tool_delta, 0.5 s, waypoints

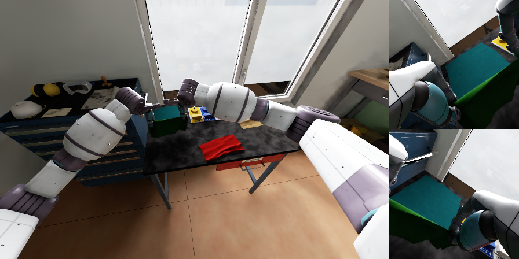R -64 489 593, 0 100 0, -18 0 98, 0, tips 22 58 151, 30 76 153, 6 70 154. L -250 506 558, 0 100 -1, 16 -1 -99, 0, tips 20 -46 154, 28 -64 155, 6 -64 154. Base. Head -10 45. Camera 1427, 0 71 71, 100 0 0

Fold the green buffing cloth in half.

R501464514t502520491i499488496m500492497 L500534514t505469487i501522490m501508495 B500500500 E501500
